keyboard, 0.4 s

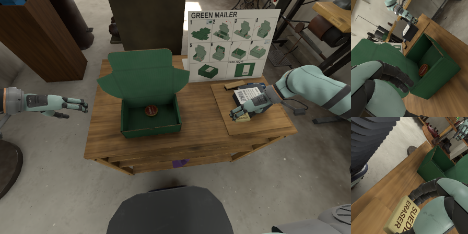R 280 454 258, 0 100 0, -99 0 -13, 56, tips 13 7 104, 18 75 105, 3 75 105. L -310 383 222, 14 96 23, -93 20 -30, 51, tips 12 -7 104, 18 -71 105, 4 -71 105. Base. Head -8 46. Camera 535, 3 87 49, 100 -4 0

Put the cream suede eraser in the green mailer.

R> a83 r29 w2 x15
